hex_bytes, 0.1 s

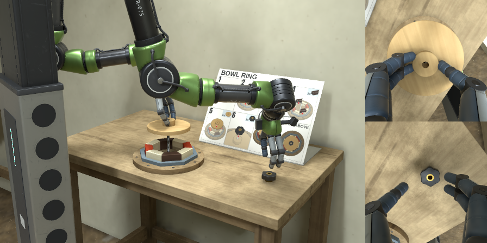R 269 525 1262, 6 100 5, 21 4 -98, 61, tips 0 -40 145, 12 38 147, -12 38 147. L -50 449 1423, 29 96 -5, -18 0 -98, 36, tips 0 27 145, 12 -25 146, -12 -27 146. Base. Camera 600, 0 31 95, 100 0 0

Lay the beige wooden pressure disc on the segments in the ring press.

7FE8068037F67F77FE843800800800800800800800800800800800800800800800D60800800800800800800800800800800800800
